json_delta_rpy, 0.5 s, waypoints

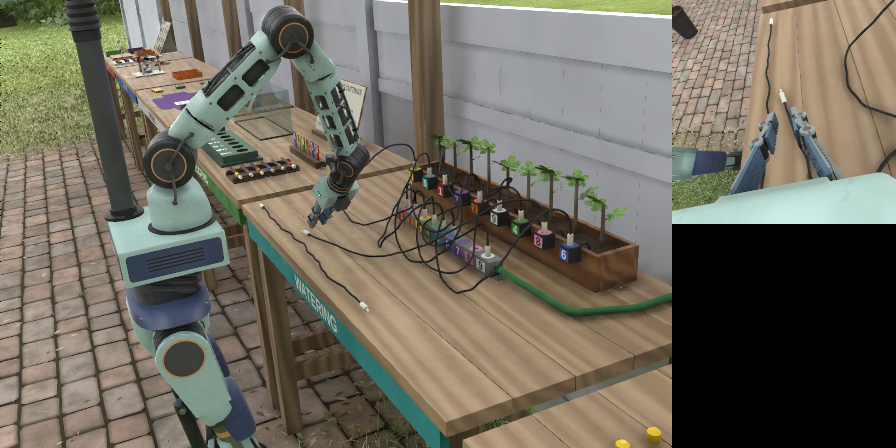R 409 188 931, -12 68 -72, 98 19 1, 24. Base. Camera -160 -1485 1595, 32 87 -36, 92 -38 -9

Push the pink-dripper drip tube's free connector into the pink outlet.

{"arm": {"position": {"x": -2.5, "y": 9.7, "z": -14.0}, "rotation": {"roll": 0.2, "pitch": 0.1, "yaw": -0.3}}, "base": {"forward": 0.0, "left": 0.1, "turn_left": 0.0}}
